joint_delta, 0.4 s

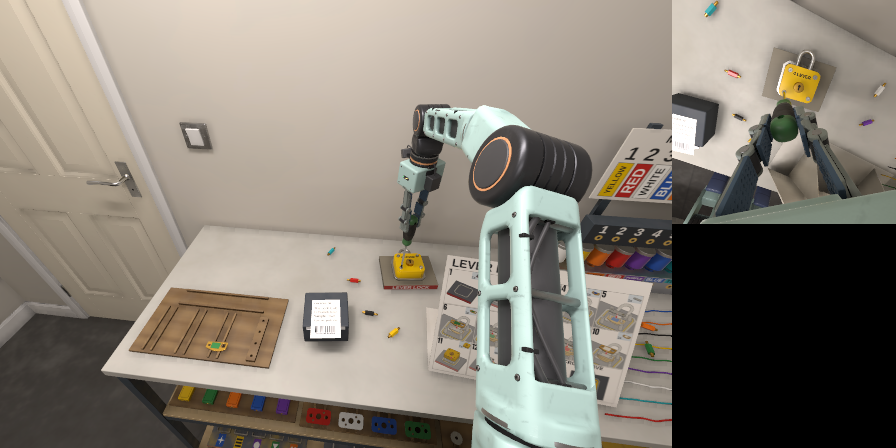R joints 7 52 20 57 -16 73 -29, 674 25 250, 0 0 -100, 63 -77 0, 31. Torso joints 446. Base. Camera 4 146 773, 77 10 -63, 13 -99 0

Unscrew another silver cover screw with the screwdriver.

R547518607502409513052470 B500500500
